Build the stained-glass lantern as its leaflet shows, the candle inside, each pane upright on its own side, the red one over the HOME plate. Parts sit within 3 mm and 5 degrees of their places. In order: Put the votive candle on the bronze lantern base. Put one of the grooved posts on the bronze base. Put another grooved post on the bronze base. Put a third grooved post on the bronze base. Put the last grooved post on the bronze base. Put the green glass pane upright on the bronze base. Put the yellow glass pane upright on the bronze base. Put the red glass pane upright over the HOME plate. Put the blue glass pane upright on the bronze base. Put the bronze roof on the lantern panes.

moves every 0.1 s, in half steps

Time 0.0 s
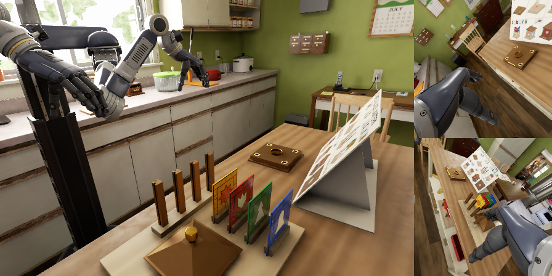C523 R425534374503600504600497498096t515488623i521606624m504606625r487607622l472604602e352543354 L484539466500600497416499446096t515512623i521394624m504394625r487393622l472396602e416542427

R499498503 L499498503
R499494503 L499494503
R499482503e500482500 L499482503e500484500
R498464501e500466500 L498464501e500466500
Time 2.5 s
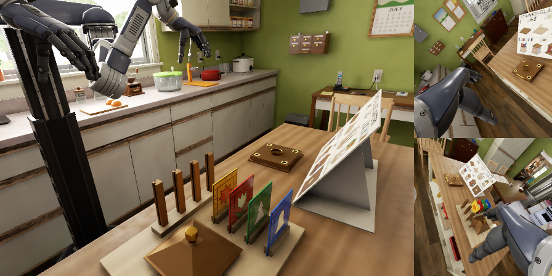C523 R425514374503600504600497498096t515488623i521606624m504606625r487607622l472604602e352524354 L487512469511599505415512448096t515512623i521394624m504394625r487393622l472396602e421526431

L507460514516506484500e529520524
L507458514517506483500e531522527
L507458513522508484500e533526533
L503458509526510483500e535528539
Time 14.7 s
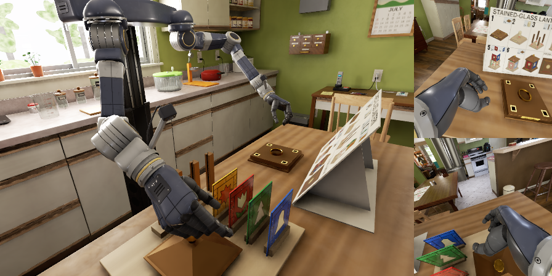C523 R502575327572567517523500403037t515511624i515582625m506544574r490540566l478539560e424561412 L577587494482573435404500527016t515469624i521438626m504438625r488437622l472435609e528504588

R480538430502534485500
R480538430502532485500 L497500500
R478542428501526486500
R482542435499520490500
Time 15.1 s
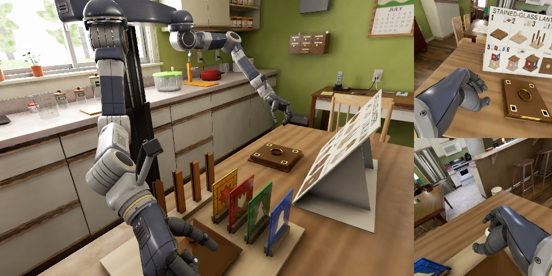C523 R498584311581558502502501400037t515511624i515582625m506544574r490540566l478539560e426560410 L577587493482573435404499527016t515469624i521438626m504438625r488437622l472435609e528504587

R488534454 L499500501
R494524476499504499500
R496512490
hold
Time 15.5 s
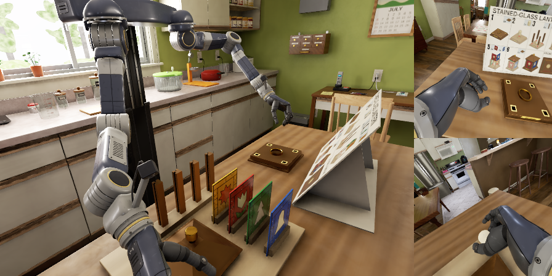C523 R497589306582557499499500400037t515511624i515582625m506544574r490540566l478539560e428557406 L577587493482573435404499527016t515469624i521438626m504438625r488437622l472435609e528504587

hold
hold
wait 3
R497498503 L497498503
R497496503 L496496501
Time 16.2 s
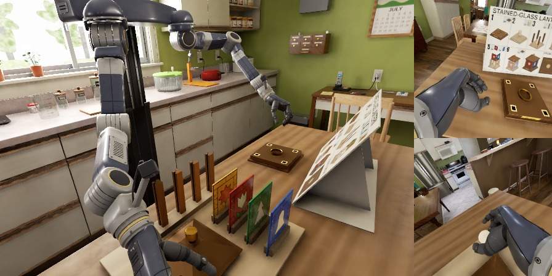C523 R497588306582557499499500400037t515511624i515582625m506544574r490540566l478539560e428557406 L577587494482573435404499527016t515469624i521438626m504438625r488437622l472435609e528504587

hold
L499498501
hold
R497500500t500503500i500498500
R497510500t500506500i500495500
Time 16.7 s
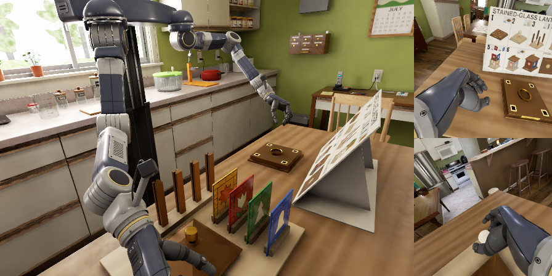C523 R497588306582557499499500400037t515511624i515582625m506544574r490540566l478539560e428557406 L577587494482573435404500527016t515469624i521438626m504438625r488437622l472435609e528504588

R496522498500502500500
R497530500t500504500i500495500
R499530501t500504500i500495500
R499528501i500495500
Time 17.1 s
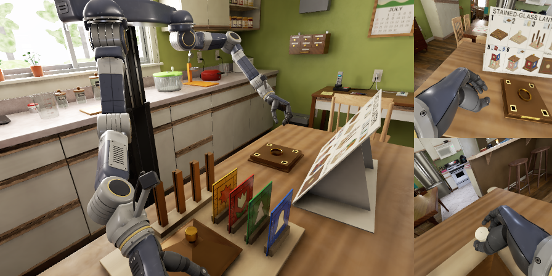C523 R497594306582557498498500400028t515517624i515576625m506544574r490540566l478539560e429557406 L577587494482573435404500527016t515469624i521438626m504438625r488437622l472435609e528504588

R499524501t500504500i500495500
R499516501t500504500i500495500
Rt500504500i500495500
Rt500502499i500496499
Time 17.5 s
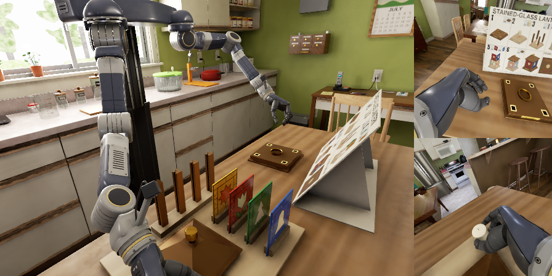C523 R497598306582557498498500400023t515520625i515572626m506544574r490540566l478539560e430556405 L577587494482573435404500527016t515469624i521438626m504438625r488437622l472435609e528504588

Rt500514497i501486497m500500498r500500498l501500498
Rt501524494i503477493m500500497r500500497
Rt502529492i504473491m500500497l501500497
Rm500500497r500500497l502497500
Rl502498500
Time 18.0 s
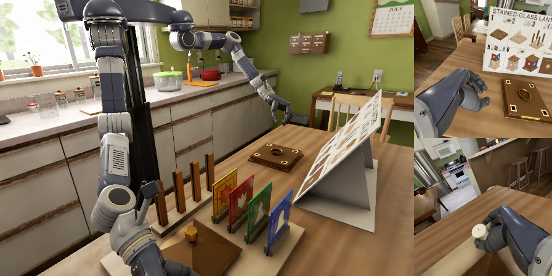C523 R497598306582557498498500400020t515522624i516570625m506544570r490540563l480538558e430556405 L577587494482573435404499527016t515469624i521438626m504438625r488437622l472435609e528504588

Rl502498501
Rl502498502
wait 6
R500474503e489502499
R500448506
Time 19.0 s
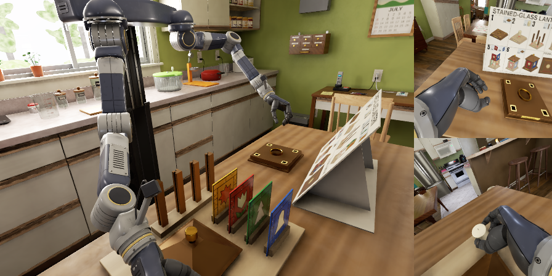C523 R497597306582558498498500400020t515522624i516570625m506544570r490540562l481535560e428557405 L577587494482573435404499527016t515469624i521438626m504438625r488437622l472435609e528504588

R505424517
R511410533
R516408550
R523416565
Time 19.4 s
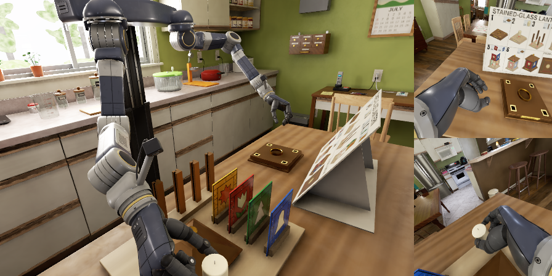C523 R499579312582558498497500400020t515522624i516570625m506544570r490540562l481535560e426560411 L577587494482573435404500527016t515469624i521438626m504438625r488437622l472435609e528504588

R528428577500496500500
R531438582500494500500
R535450590501490499500
R537460593501488499500
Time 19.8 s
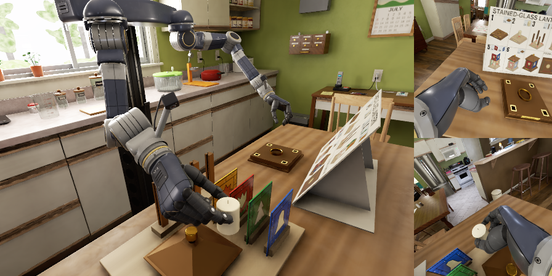C523 R506565329582558500500500400020t515522624i516570625m506544570r490540562l481535560e426565419 L577587494481573435404499527016t515469624i521438626m504438625r488437622l472435609e528504588

R539470597500486500500
R540478598500486500500
R540486598500484500500
R540492598500484500500
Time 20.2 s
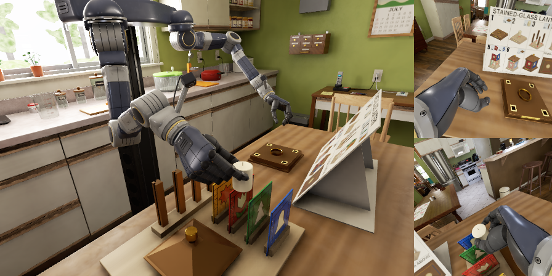C523 R515560351581558508510500401020t515522624i516570625m506544570r490540562l481535560e426568427 L577587494482573435404499527016t515469624i521438626m504438625r488437622l472435609e528504588

R540500598501486499500
R541506597501486499500
R542510597500486500500
R540512596500486500500
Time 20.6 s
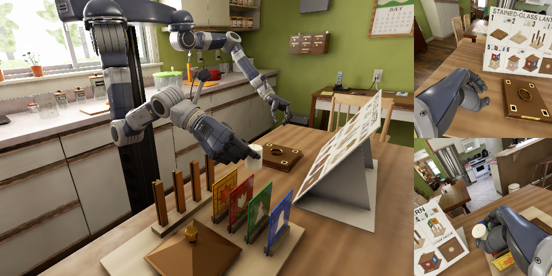C523 R524561372580558517520500402020t515522624i516570625m506544570r490540562l481535560e425570435 L577587494482573434404499527016t515469624i521438626m504438625r488437622l472435609e528504588

R540516596500486500500
R540518593501486499500
R540520593501484499500
R540524593500486500500
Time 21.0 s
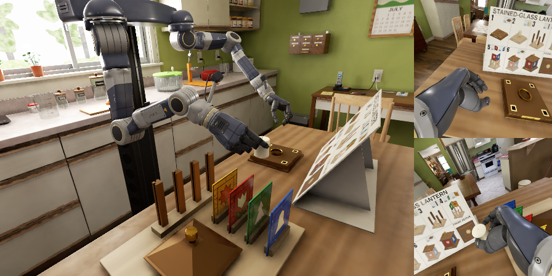C523 R534565393578558525531500405020t515522624i516570625m506544570r490540562l481535560e423571441 L577587494482573434404499527016t515469624i521438626m504438625r488437622l472435609e528504588

R540526593500486500500
R540526593499486499500e499500499
R542528591499486499500
R540530590501488499500
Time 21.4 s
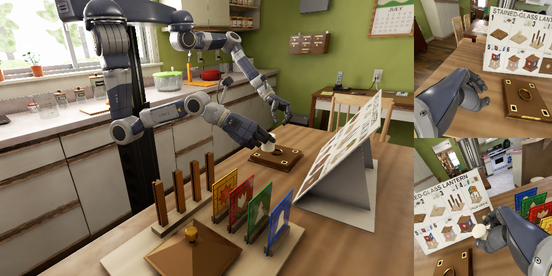C523 R543572414575558533540499409020t515522624i516570625m506544570r490540562l481535560e423571441 L577587494482573434404499527016t515469624i521438626m504438625r488437622l472435609e528504588

R542530591501486499500
R540532590500486500500
R539534589500488500500
R538536587500490500500
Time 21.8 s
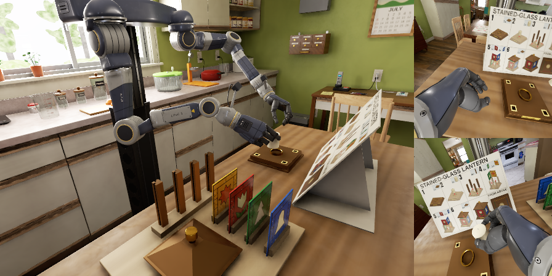C523 R553579434571558540549500413020t515522624i516570625m506544570r490540562l481535560e427571440 L577587494482573434404499527016t515469624i521438626m504438625r488437622l472435609e528504588

R537538583
R533538575500496500500
R521534551
R511526528
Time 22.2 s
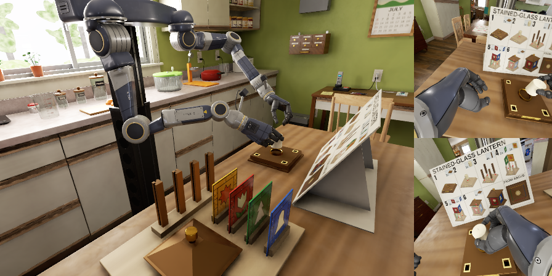C523 R561588450570558543552500415020t515522624i516570625m506544570r490540562l481535560e433570440 L577587494482573434404499527016t515469624i521438626m504438625r488437622l472435609e528504588

R502516511
R498506504 L496498498
hold
hold
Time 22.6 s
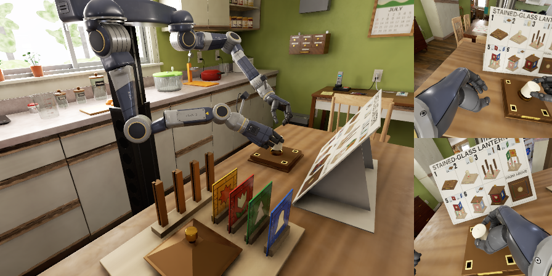C523 R561590452570558543552500415020t515522624i516570625m506544570r490540562l481535560e434570440 L577587494481573434404499527016t515469624i521438626m504438625r488437622l472435609e528504588

hold
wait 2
R496498496
hold
hold
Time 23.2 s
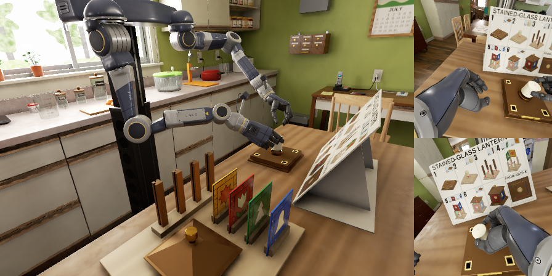C523 R561590451570558543552500415020t515522624i516570625m506544570r490540562l481535560e434570440 L577587494481573434404499527016t515469624i521438626m504438625r488437622l472435609e528504588

hold
R496500498
R495502497503500500500
R496504496506502500500
R496506496
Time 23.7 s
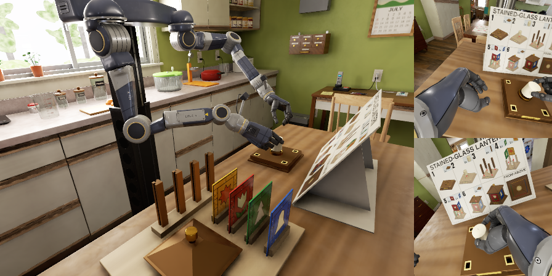C523 R561591451570557543551502414020t515522624i516570625m506544570r490540562l481535560e434570440 L577587494482573434404499527016t515469624i521438626m504438625r488437622l472435609e528504588

R496508498503500500500
R496510498
R497510500
R497508500
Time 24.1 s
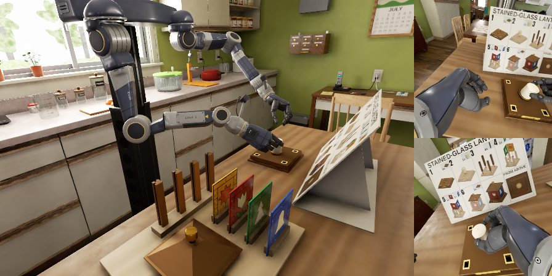C523 R561593451570557544552503414020t515522624i516570625m506544570r490540562l481535560e433570440 L577587494481573434404499527016t515469624i521438626m504438625r488437622l472435609e528504588

R497508500
R497510497
R497506497
hold
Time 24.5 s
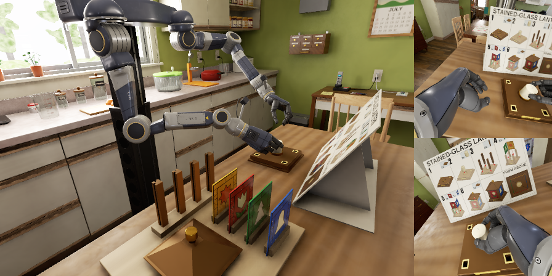C523 R561595451570557544552503414020t515522624i516570625m506544570r490540562l481535560e433570440 L577587494482573434404499527016t515469624i521438626m504438625r488437622l472435609e528504588

hold
Rt501514497i501486497l500500501
Rt499500500i500499500l500501500
R497498500t500498500i500501500l501500500
R497494500t500497500i500503500l501500500
R497476500t500497500i500504500
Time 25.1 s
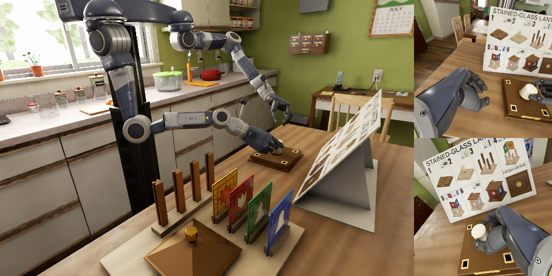C523 R561594450570557544552503414024t515519624i516572626m506544570r490540562l481535560e433570440 L577587494481573434404499527016t515469624i521438626m504438625r488437622l472435609e528504588

R496456498t500493500i500508500m500500501r500500501l500501500
R489442491m500500503r500500502l499502499
R480436481499502499500i499505500
R460436461499510499500m500500503r500500502l499502499
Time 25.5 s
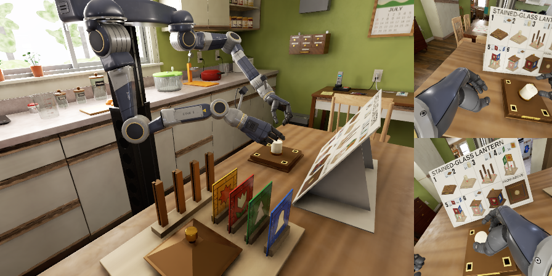C523 R559583448570557543551502414034t515513625i516580626m506544572r490540564l479536559e432570440 L577587494481573434404499527016t515469624i521438626m504438625r488437622l472435609e528504588

R442440444500518500500r500500502l500501500
R431448435499526501500l500501500
R429456432499530501500m500500501l500501500
R426462429499532501500r500500501l500501500
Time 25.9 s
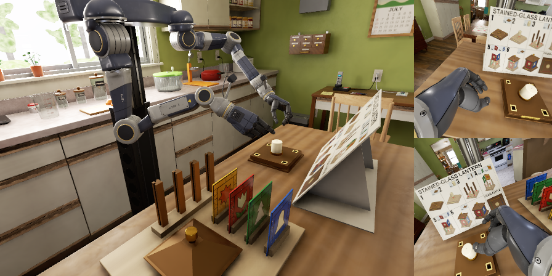C523 R545572435576557530535502406035t515512624i515580626m506544574r490540565l479538559e423571444 L577587494481573434404499527016t515469624i521438626m504438625r488437622l472435609e528504588

R426468429500534503500l500501501
R425472428500534503500
R423476426499534501500
R422482428499534501500
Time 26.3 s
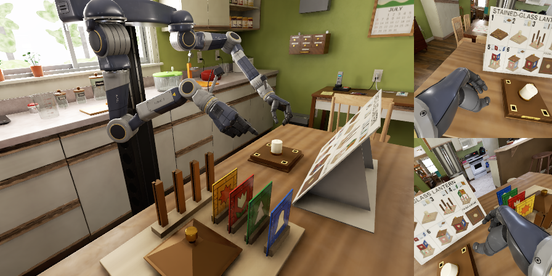C523 R529566419580559510511502401035t515512624i515580626m506544574r490540566l479539560e415572449 L577587494481573434404499527016t515469624i521438626m504438625r488437622l472435609e528504587

R422484428500534503500
R422486428500534503500
R422488428498536504500
R422492428498534504500
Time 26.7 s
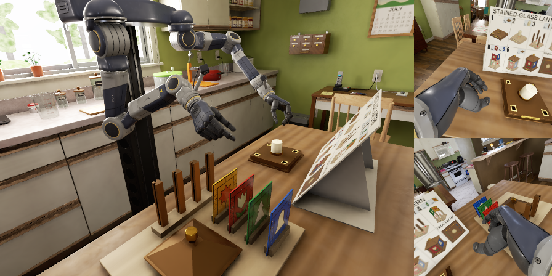C523 R512563403579561489485501401035t515512624i515580626m506544574r490540566l479539560e410571454 L577587494481573434404499527016t515469624i521438626m504438625r488437622l472435609e528504587

R422494428499534501500
R422494428499534501500
R422496431500534503500
R422498431501534501500
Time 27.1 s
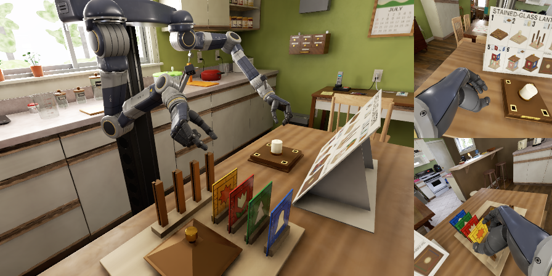C523 R495562387572562470461500408035t515512624i515580626m506544574r490540566l479539560e408570457 L577587494482573434404499527016t515469624i521438626m504438625r488437622l472435609e528504587

R423500429501534501500
R422502428501534504500
R423504429500530503500
R426510432500524503500
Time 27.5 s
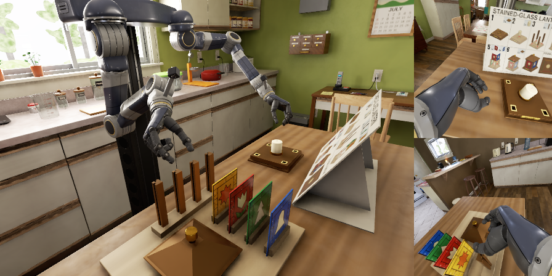C523 R478562371562563454440500420035t515512624i515581626m506544574r490540566l479539560e410571458 L577587494481573434404499527016t515469624i521438626m504438625r488437622l472435609e528504587

R431516438501516501500
R450518456500508500500
R470520476
R485514489
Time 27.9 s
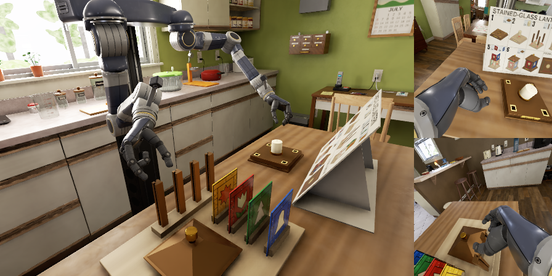C523 R467566361558564450434500425035t515512624i515581626m506544574r490540566l479539560e411570460 L577587494482573434404499527016t515469624i521438626m504438625r488437622l472435609e528504587

hold
R497502500
hold
R497500500
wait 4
R499500501
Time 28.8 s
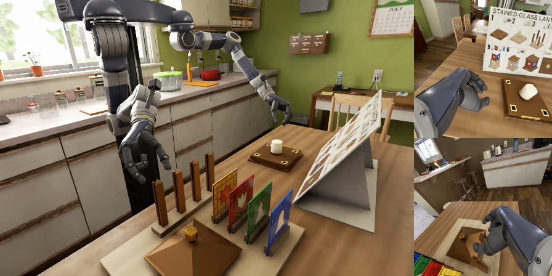C523 R467567360558564449434500425035t515512624i515581626m506544574r490540566l479539560e410570461 L577587494482573434404499527016t515469624i521438626m504438625r488437622l472435609e528504587

hold
hold
R497500500
hold
R497512500t500505500i500495500
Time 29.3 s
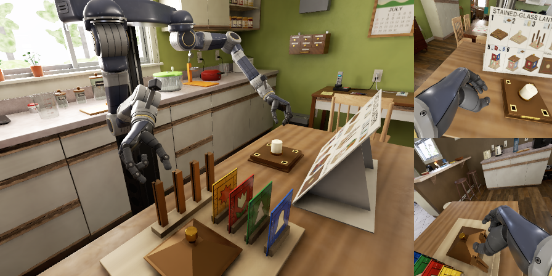C523 R467567360558564449434500425035t515512624i515580626m506544574r490540566l479539560e410570461 L577587494482573434404499527016t515469624i521438626m504438625r488437622l472435609e528504587

R499530499e499496514
R499542499t500505500i500495500
R499542499t500504500i500494500
R499532501t500504500i500494500
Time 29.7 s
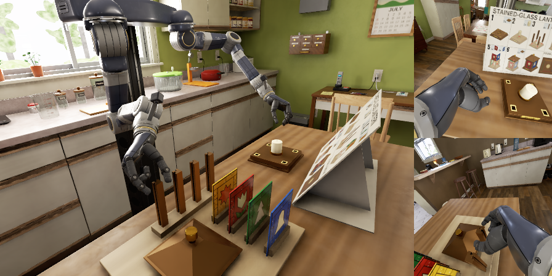C523 R467576360558564449434500425026t515518625i515574626m506544574r490540566l479539560e409569464 L577587494482573434404499527016t515469624i521438626m504438625r488437622l472435609e528504587

Rt500504500i500494500
R497502500t500504500i500494500
Rt500505500i500494500
Rt500505500i500494500
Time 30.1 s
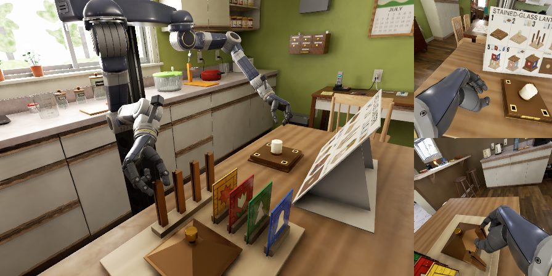C523 R467577360558564449434500425017t515523625i515567626m506544574r490540566l479539560e409569465 L577587494482573434404499527016t515469624i521438626m504438625r488437622l472435609e528504587

Rt500505500i500494500
Rt500505500i500494500
Rt500505500i501494500
Rt500505500i501493500
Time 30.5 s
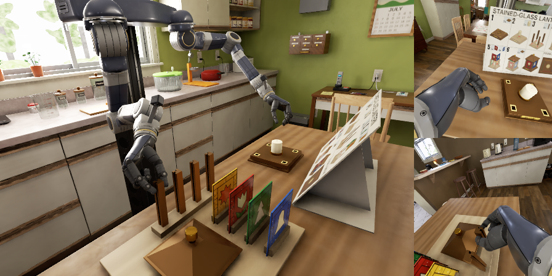C523 R467577360558564449434500425008t515529625i516560626m506544574r490540566l479539560e409569465 L577587494482573434404499527016t515469624i521438626m504438625r488437622l472435609e528504587

Rt500505500i501493500
Rt500505499i501493498
Rt501516495i502484493m500500497r500500498l500501498
Rt502527489i504475487r500500497l501500497
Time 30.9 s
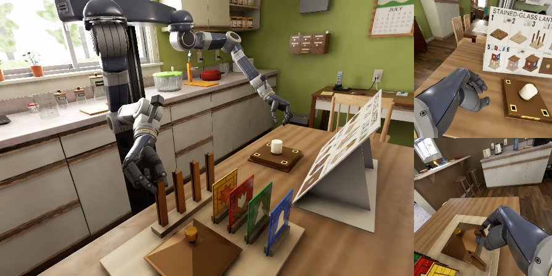C523 R467577360558564449434500425006t515530625i516557626m506544573r490540565l478539559e409569465 L577587494482573434404499527016t515469624i521438626m504438625r488437622l472435609e528504587

Rt503529488i505474486m500500497l501501497
Rt503529488i505472486m500500497r500500497l501501497
Rt503528489m500500497r500500497
Rm500500497l500500498
Rr500500498l502498501
hold
